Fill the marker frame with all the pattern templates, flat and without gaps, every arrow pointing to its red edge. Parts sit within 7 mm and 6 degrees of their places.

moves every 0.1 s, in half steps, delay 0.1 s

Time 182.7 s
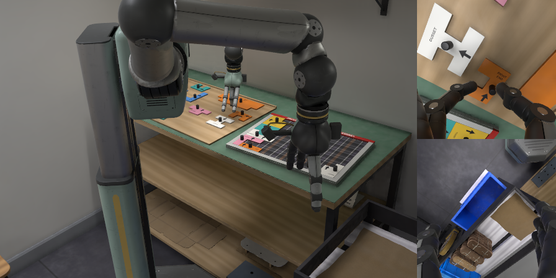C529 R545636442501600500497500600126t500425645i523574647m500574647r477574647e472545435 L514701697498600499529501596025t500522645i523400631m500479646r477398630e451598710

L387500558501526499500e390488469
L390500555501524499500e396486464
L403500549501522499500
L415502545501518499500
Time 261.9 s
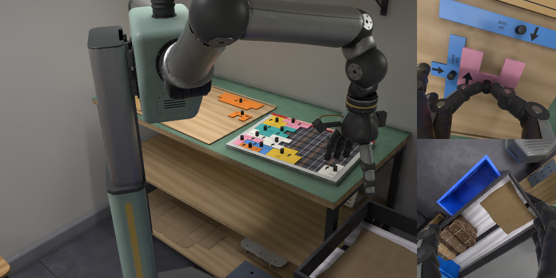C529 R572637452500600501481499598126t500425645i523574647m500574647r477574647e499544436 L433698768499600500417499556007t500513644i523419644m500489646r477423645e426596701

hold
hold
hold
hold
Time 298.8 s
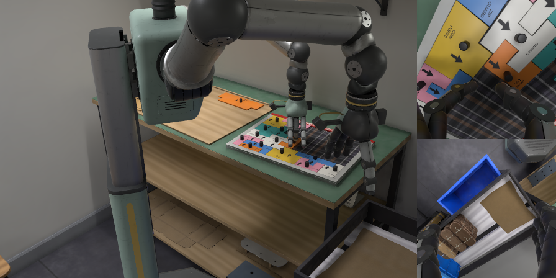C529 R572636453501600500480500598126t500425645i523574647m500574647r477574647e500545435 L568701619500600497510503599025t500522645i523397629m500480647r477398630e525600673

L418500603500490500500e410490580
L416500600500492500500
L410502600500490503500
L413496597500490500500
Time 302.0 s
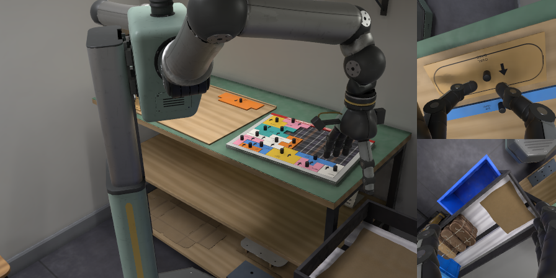C529 R571636454501600500480500598126t500425645i523574647m500574647r477574647e501544434 L399703744500600500456500590025t500522645i523397629m500480647r477398629e396596679

hold
hold
hold
hold
L502500496
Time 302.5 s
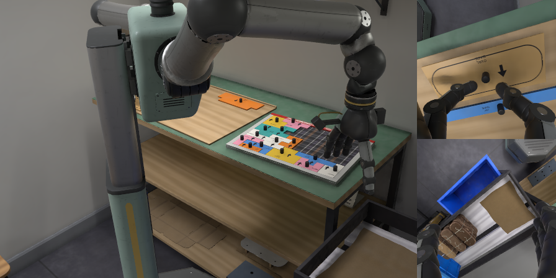C529 R571636454501600500480500598126t500425645i523574647m500574647r477574647e501544435 L398704744500600500456500590025t500522645i523397629m500480647r477398629e396596679

hold
hold
hold
L500506500
L499514499
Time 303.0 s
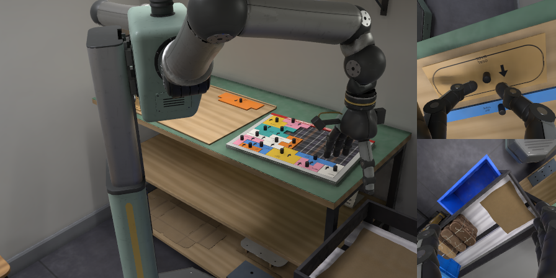C529 R571636454501600500480500598126t500425645i523574647m500574647r477574647e501544435 L399704744500600500456500590025t500522645i523397629m500480647r477398629e395596679

L500522497
L500526497
L500520500
L500512500e500516500
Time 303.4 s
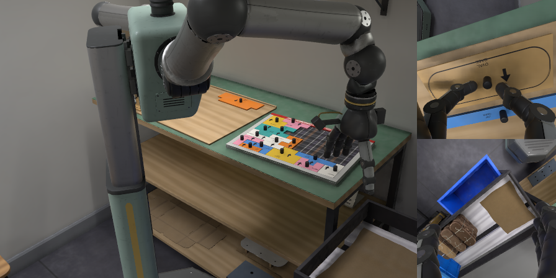C529 R571636454501600500480500598126t500425645i523574647m500574647r477574647e501544435 L399709743500600500456500590025t500522645i523397629m500480647r477398629e396598680

Le497510500
hold
hold
Lt500498500m500503500
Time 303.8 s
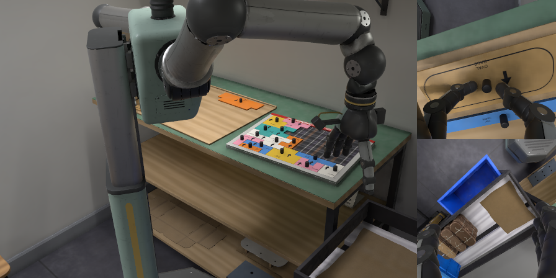C529 R571635454501600500480500598126t500425645i523574647m500574647r477574647e501545435 L398710744499600500456500590025t500522645i523397629m500480647r477398629e396600680

Lt500495500m500506500
Lt500495500
Lt500495500m500506500
Lt500495500m500506500
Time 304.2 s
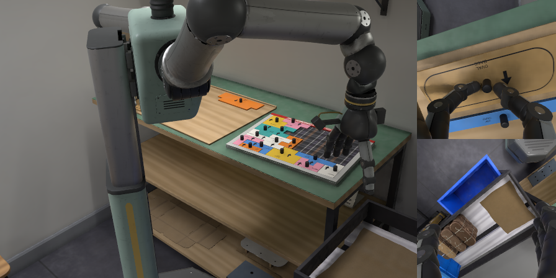C529 R571636454501600500480500598126t500425645i523574647m500574647r477574647e501545435 L399710744500600500456500590016t500518645i523397629m500485647r477398629e396600680

Lt500495500m500506500
Lt500499500m500502499
Lt500492496i500502501m500514493r500501501
Lt500483492i500504504m500526486r500504503
Lt500477488i500506505m500533480r500507506
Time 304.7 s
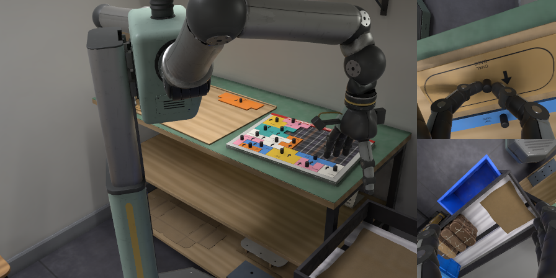C529 R571636454501600500480500598126t500425645i523574647m500574647r477574647e501545435 L399710744500600500456500590009t500515645i523399630m500488646r477398630e396600680

Li500506505r500507505
L499490499i500506505m500532481r500506505
L500480497i500506505r500506505
L500468497i500507505r500507504
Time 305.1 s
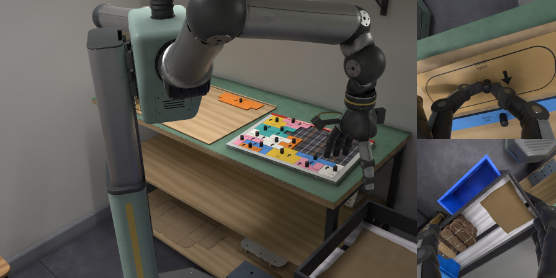C529 R571635454501600500480500598126t500425645i523574647m500574647r477574647e501545435 L399709744500600500456500590008t500514644i523405635m500489646r477406636e396600680

L499458499
L499456499r500505503
L499460499i500504502r500507504
L499476499
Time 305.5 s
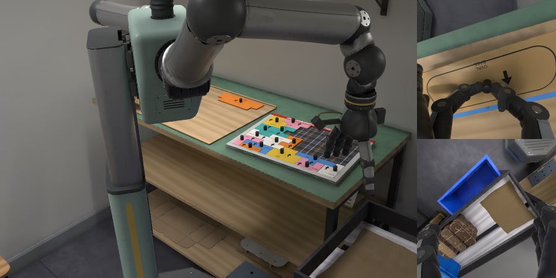C529 R571636454501600500480500598126t500425645i523574647m500574647r477574647e501545435 L399701744499600500456500590007t500514644i523411640m500489646r477413640e395595678

Li500504502
L500498500i500505502r500504502
hold
L503496497i500505502
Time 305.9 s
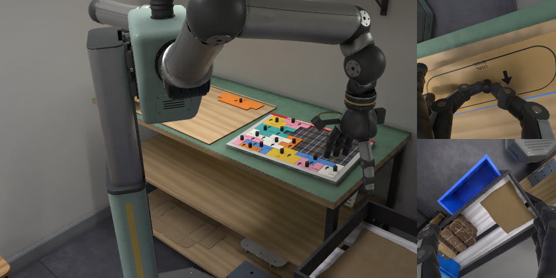C529 R571635454501600500480500598126t500425645i523574647m500574647r477574647e501545435 L399699744500600500456500590007t500514644i523417643m500489646r477419644e394593678

L514490492i500504502r500502501
L529486487
L553488474
L577494465e488506487
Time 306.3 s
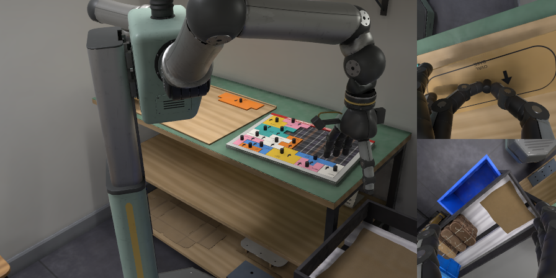C529 R571635454501600500480500598126t500425645i523574647m500574647r477574647e501545435 L403698742499600500456500590007t500514644i523421645m500489646r477421645e394592677

L600498454499498499500
L613498447
L617498443
L617496441499500499500e510514513
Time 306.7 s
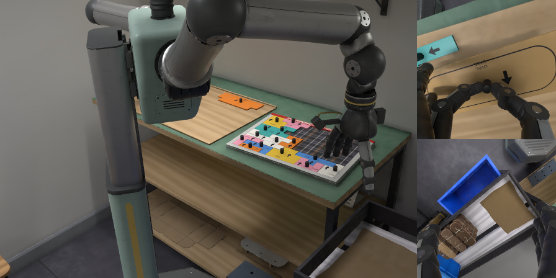C529 R571635454501600500480500598126t500425645i523574647m500574647r477574647e501545435 L426697732499600500456500590007t500514644i523422645m500489646r477421645e392593675

Re499500499 L613496439e521508522
Re500500500 L613498439499500499500e533492535
L612498438
L612498435497498497500
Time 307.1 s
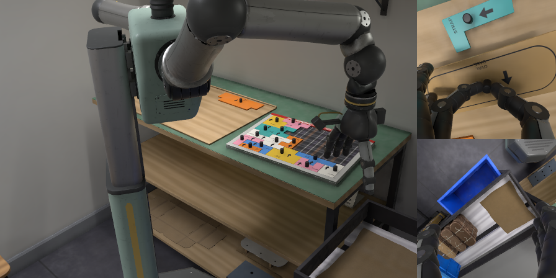C529 R571636454501600500480500598126t500425645i523574647m500574647r477574647e501545435 L451697719499600500456500590007t500514644i523422645m500489646r477421645e397594680

L610498433
L608498433497500500500
L608498430e578514550
L609498429e587516550
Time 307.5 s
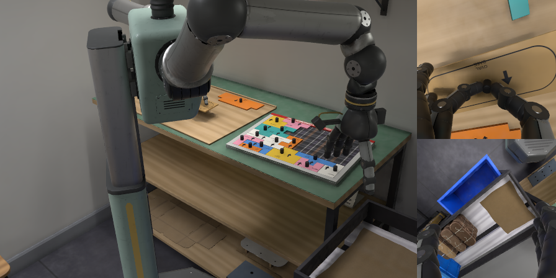C529 R571636454501600500480500598126t500425645i523574647m500574647r477574647e501545435 L476697705500600499455501589007t500514644i523422645m500489646r477421645e409595691

L606496429499498499500e598510548
L604496426e608506544
L604498426e618506537
L602498425499500499500
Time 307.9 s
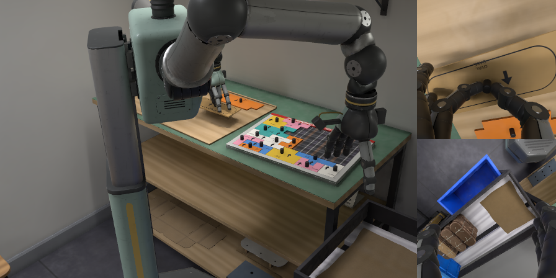C529 R572636454501600500480500598126t500425645i523574647m500574647r477574647e501545435 L500697689500600499454501589007t500514644i523422645m500489646r477421645e430598701

L601496423
L599496422497500500500
L599498422e639496498
L597498422e639494483
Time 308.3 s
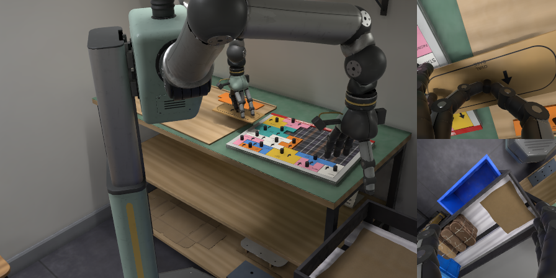C529 R572636454501600500480500598126t500425645i523574647m500574647r477574647e500545435 L523697673500600497454502589007t500514644i523422645m500489646r477421645e459599705

L598496420e632494473
L594498419499498499500
L595498415
L594498413
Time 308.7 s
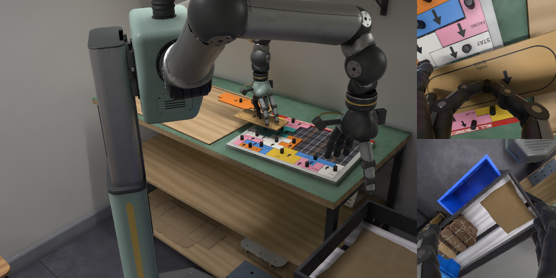C529 R572636453501600500480500598126t500425645i523574647m500574647r477574647e500545435 L545697655500600497453503588007t500514644i523422645m500489646r477421645e488598700

L594496413
L591496416499500499500e601504429
L591498413e597500419
L590498412e590502412
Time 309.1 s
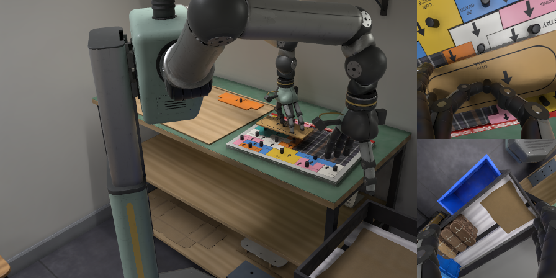C529 R572636453500600500480500598126t500425645i523574647m500574647r477574647e500545435 L566698636500600497453503588007t500514644i523422645m500489646r477421645e513600686

L584498414e577502410
L575498423
L565496432
L554496443
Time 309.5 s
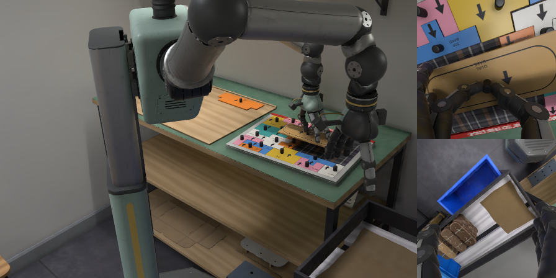C529 R572636453500600500480500598126t500425645i523574647m500574647r477574647e500545435 L585697617500600496453503588007t500514644i523422645m500489646r477421645e531600666

L542498454499498496500
L531500465
L520508478
L513518488
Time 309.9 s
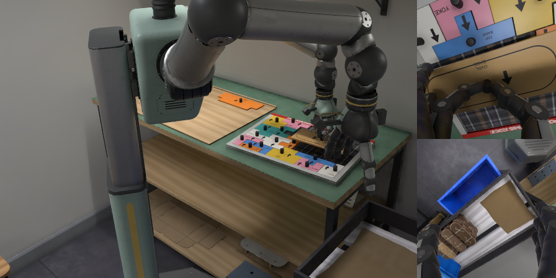C529 R572636453501600500480500598126t500425645i523574647m500574647r477574647e500545435 L594698607501600496452504588007t500514644i523422645m500489646r477421645e537601653

L504526496
L497528500500500500500
L496524501
L499520501
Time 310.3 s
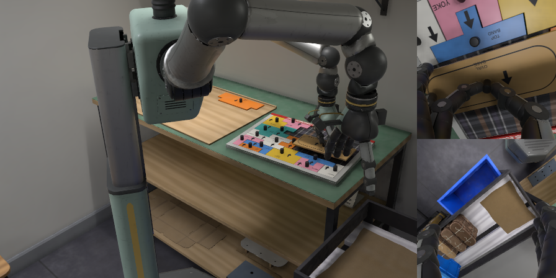C529 R572636453500600500480500598126t500425645i523574647m500574647r477574647e500545435 L595704606501600496452504588007t500514644i523422645m500489646r477421645e539605649

L499512501
L496502501
hold
hold
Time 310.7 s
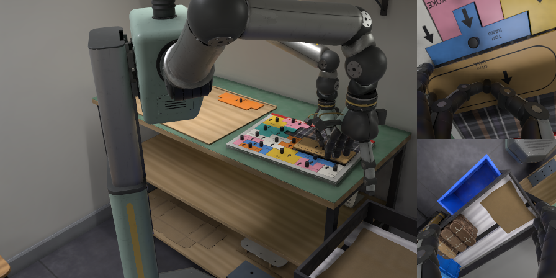C529 R572636453500600500480500598126t500425645i523574647m500574647r477574647e500545435 L595707606501600496452504588007t500514644i523422645m500489646r477421645e539607649

hold
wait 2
L496496504
hold
hold
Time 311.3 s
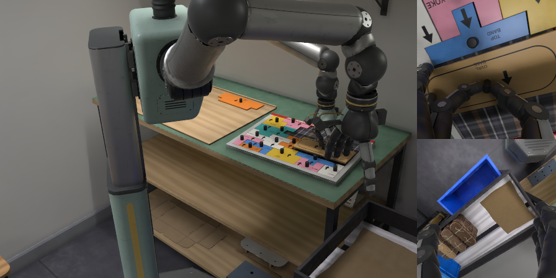C529 R572636453500600500480500598126t500425645i523574647m500574647r477574647e500545435 L595706606501600496452504588007t500514644i523422645m500489646r477421645e539607649

hold
L497500500
L496502501
L496504501500502500500
L496506501
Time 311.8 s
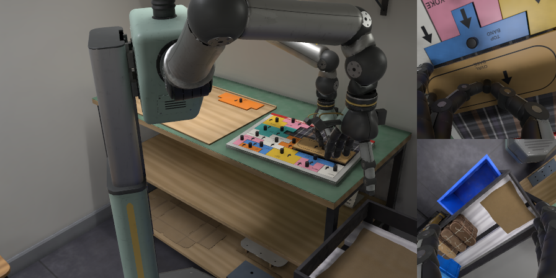C529 R572636453500600500480500598126t500425645i523574647m500574647r477574647e500545435 L595707606501600496452504588007t500514644i523422645m500489646r477421645e539607649

L496506501
L497504503
L497502500
L496502498
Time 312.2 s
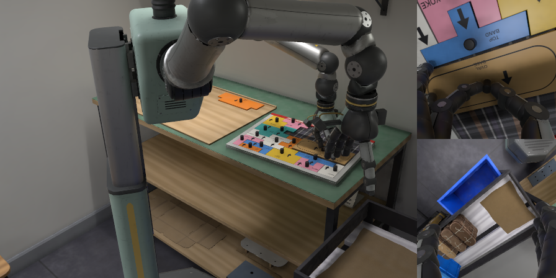C529 R572636453500600500480500598126t500425645i523574647m500574647r477574647e500545435 L595708606501600496453504588007t500514644i523422645m500489646r477421645e539608649

L496502498
L497502500
hold
hold
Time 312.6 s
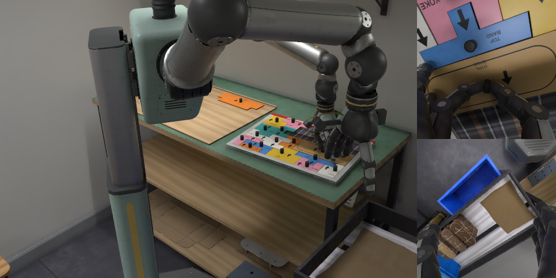C529 R572636453500600500480500598126t500425645i523574647m500574647r477574647e500545435 L594709606501600496453504588007t500514644i523422645m500489646r477421645e539608648

hold
L497498503t500489496m500518492
Lt500501500m500501500
Lm500499500
hold
Lt500500499m500500499
Lt500501499m500500499
Lt500505500i500498499m500496500r500498499
Lt500508500i500488493m500492499r500488493
Lt500507501i500486492m500493500r500483490
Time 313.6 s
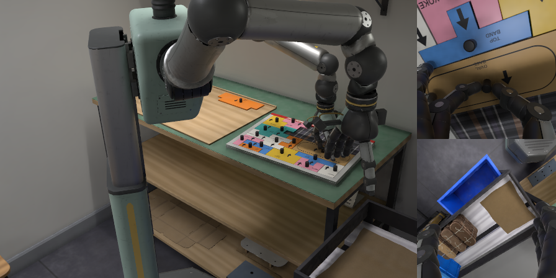C529 R572636453500600500480500598126t500425645i523574647m500574647r477574647e500545435 L594709606501600496453504588014t500517644i523422645m500486646r477421645e539608649

Lt500503501i500486492m500496500r500482488
L497484500i500488492r500488491
L497458500i500490493r500492493
L491450508i500492493r500495496
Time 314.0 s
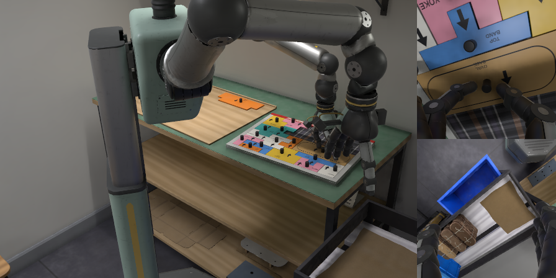C529 R572636453500600500480500598126t500425645i523574647m500574647r477574647e500545435 L594708606501600496453504588026t500523645i523406636m500479646r477403634e539608649

L481464518499502501500e492474524
L465484533499506501500i500498498r500498499
L446492551500510500500i500496496
L428498569500512500500i500496496
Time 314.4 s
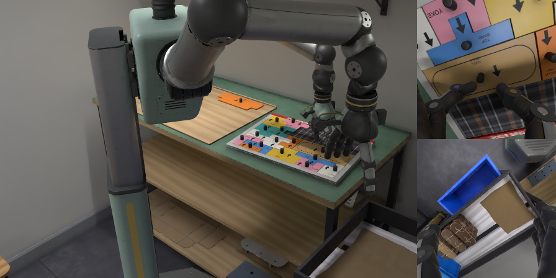C529 R572636453500600500480500598126t500425645i523574647m500574647r477574647e500545435 L591701609501600496455504589026t500522645i523401632m500479646r477397629e536602656

L413498583500514500500r500499499
L406500587501516501500i500496496
L406500587501516501500i500496496e429486582
L405498588501516501500i500496496
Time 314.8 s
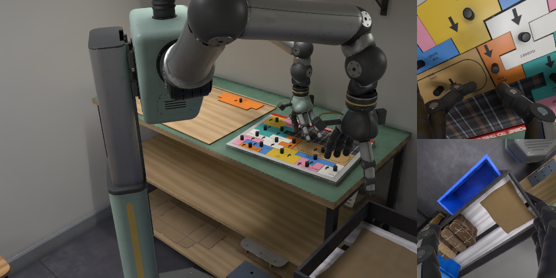C529 R572636453500600500480500598126t500425645i523574647m500574647r477574647e500545435 L573701626501600496465504594026t500522645i523401632m500479646r477399630e523601676

L403498587499516501500
L402500588499518501500
L403498587501518501500
L405498585501516501500i500496496
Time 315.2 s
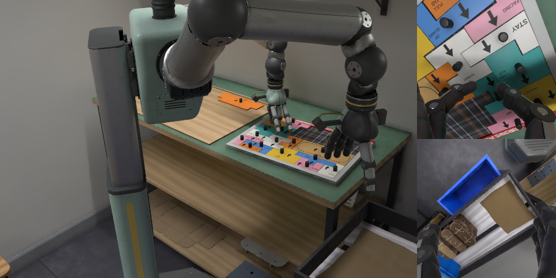C529 R572636453500600500480500598126t500425645i523574647m500574647r477574647e500545435 L552701646500600496477504597026t500522645i523401633m500479646r477399630e502599693

L405500585500516500500
L403500584500516500500
L403500584503516500500i500496496
L403498584503516500500
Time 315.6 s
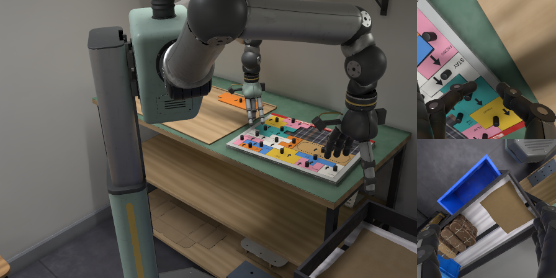C529 R572636453500600500480500598126t500425645i523574647m500574647r477574647e500545435 L531701664500600496490503599026t500522645i523402633m500479646r477399630e476599704

L403498581501516501500
L403500581501516501500i500496496
L402500583501516499500
L402500583501516499500e379508472
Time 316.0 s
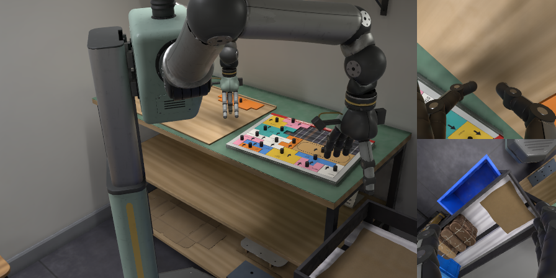C529 R572636453501600500480500598126t500425645i523574647m500574647r477574647e500545435 L510701683499600497502503600026t500522645i523402633m500479646r477399630e447599705

L403500581503518500500
L403500581503518500500i500496496
L399500582503516500500
L398498581503516500500e422498459
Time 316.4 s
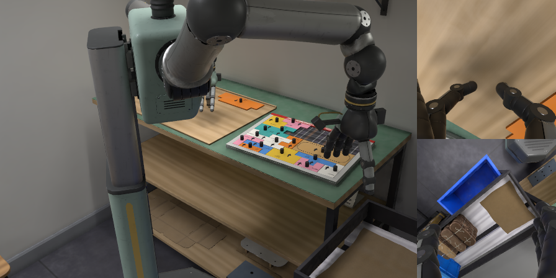C529 R571636454501600500480500598126t500425645i523574647m500574647r477574647e500545435 L488701701499600498515502599026t500522645i523402633m500479646r477399630e422600698

L399498580503518500500i500493494e437496463
L401500578501518501500e451494469
L398500578501516501500i500496496
L398498578503516500500
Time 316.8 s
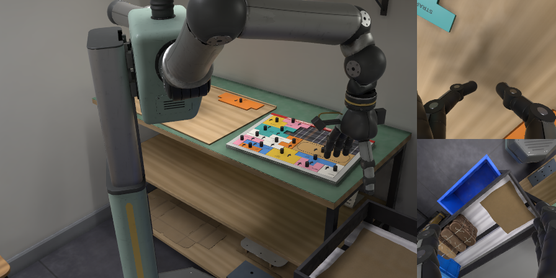C529 R571636453501600500480500598126t500425645i523574647m500574647r477574647e500545435 L466701718499600499528502596026t500522645i523399630m500479646r477399630e407599690

L398498578501518499500e476486484
L396500577501518499500i500496497e485490490
L395500578503516500500i500496496e494488497
L395500575501516501500e507490507
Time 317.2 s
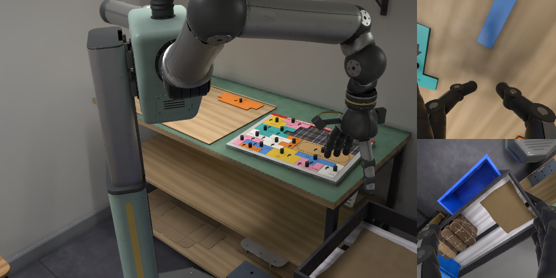C529 R572635454501600500480500598126t500425645i523574647m500574647r477574647e501545435 L443700736500600499540501592026t500522645i523401632m500479646r477399630e402596686

L395500575501518501500i500499499e517494515
L404500570503516500500
L411500560503514500500
L431504546501512501500
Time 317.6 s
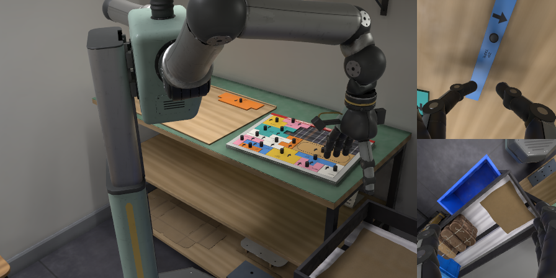C529 R571636454501600500480500598126t500425645i523574647m500574647r477574647e501545435 L421701752500600499551501586026t500522645i523397629m500479646r477399630e406594688

L453514531501508501500
L476516518
hold
hold
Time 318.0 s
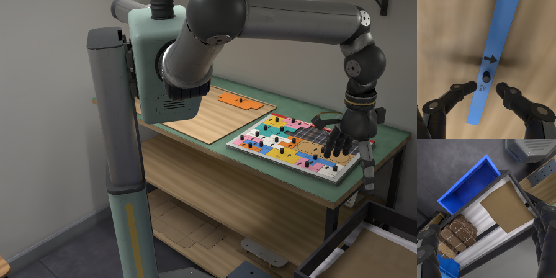C529 R571635454501600500480500598126t500425645i523574647m500574647r477574647e501545435 L410704760500600500556500583026t500522645i523397629m500479646r477399630e413596693

L499498496
hold
hold
hold
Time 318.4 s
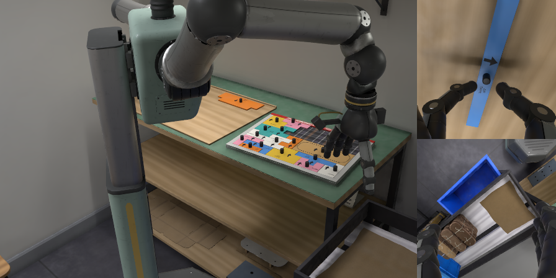C529 R571636454501600500480500598126t500425645i523574647m500574647r477574647e501545435 L410704760500600500556500583026t500522645i523397629m500479646r477399630e412597693

L502498496
L502498496
hold
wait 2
L500506497
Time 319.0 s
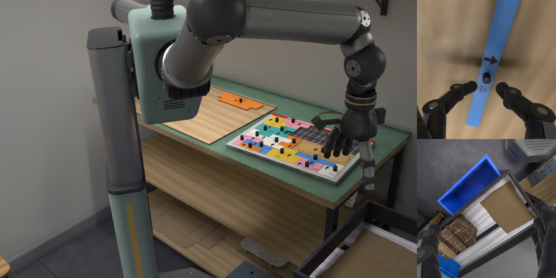C529 R571636454501600500480500598126t500425645i523574647m500574647r477574647e501545435 L410704759500600500556500583026t500522645i523397629m500479646r477399630e412596693

L502516496
L500522497
L499524499
L499520499
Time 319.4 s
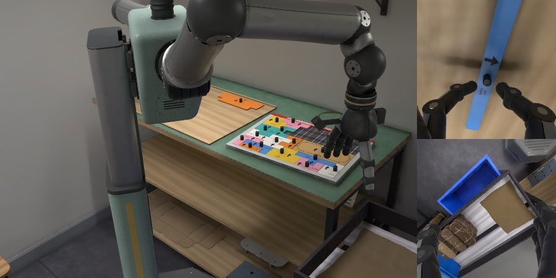C529 R571636454501600500480500598126t500425645i523574647m500574647r477574647e501545435 L410707759500600500556500583026t500522645i523397629m500479646r477399630e413598693

L499512499
hold
hold
Lt500498500m500501500
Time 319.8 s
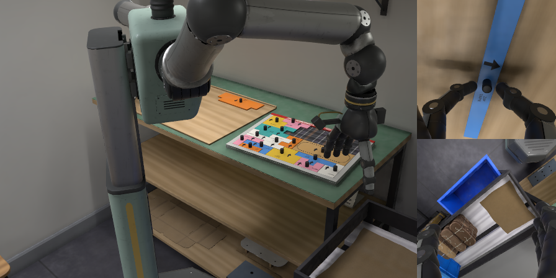C529 R571636454501600500480500598126t500425645i523574647m500574647r477574647e501545435 L410710759500600500556500583026t500522645i523397629m500479646r477399630e414600694

Lt500495500m500504500
Lt500495500
Lt500495500m500504500
Lt500495500m500504500
Lt500495500m500504500
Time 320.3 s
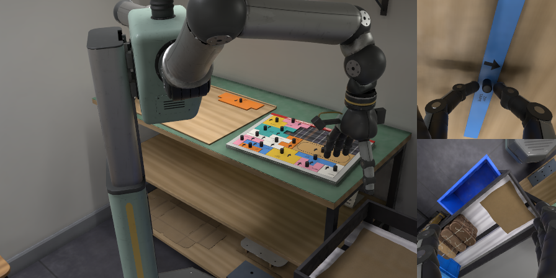C529 R571636454501600500480500598126t500425645i523574647m500574647r477574647e501545435 L410710759500600500556500583018t500518645i523397629m500483646r477399630e414600694

Lt500495500m500504500
Lt500494500m500504500
Lt500495498i500501501m500507498r500499499
Lt500488494i500505504m500519491r500502501
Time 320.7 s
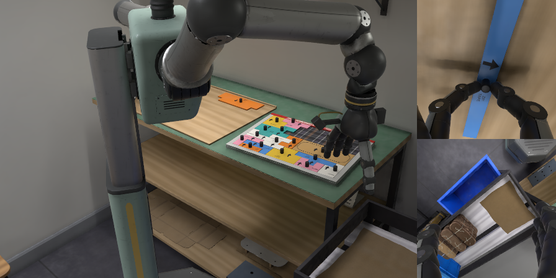C529 R571636454501600500480500598126t500425645i523574647m500574647r477574647e501545435 L410710759500600500556500583011t500514646i523397629m500485647r477399630e414600694

Lt500480489i500506505m500531482r500505504
Lt500479488i500506505m500533480r500507505
Lt500479489i500506505m500533481r500506504
L500490497i500506505r500503502
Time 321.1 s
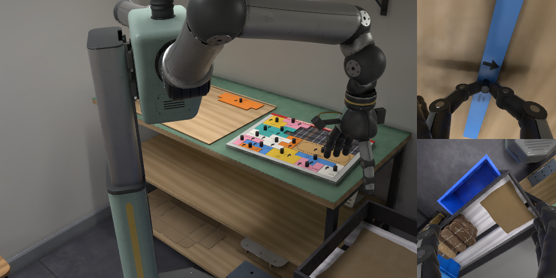C529 R571636454501600500480500598126t500425645i523574647m500574647r477574647e501545435 L410710759500600500556500583007t500512644i523403634m500487646r477408638e414600694

L500480497i500507505r500501501
L497468497i500507504
L499458499
L499456499i500505503r500499499e489484491
